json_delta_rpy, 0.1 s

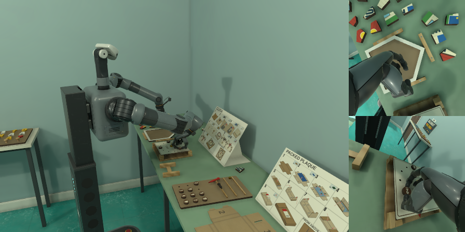R 526 24 47, -2 3 -100, -73 68 3, 10, tips 17 28 107, 26 64 109, 6 45 63, -14 43 56. L 601 354 108, 8 -70 -71, -8 -71 70, 14, tips 17 -25 107, 26 -68 109, 6 -44 74, -13 -40 67. Base. Camera -291 -1381 830, 46 83 -32, 87 -49 -2

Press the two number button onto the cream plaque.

{"right": {"position": {"x": -0.3, "y": 0.7, "z": -0.6}, "grip": 0.00}}
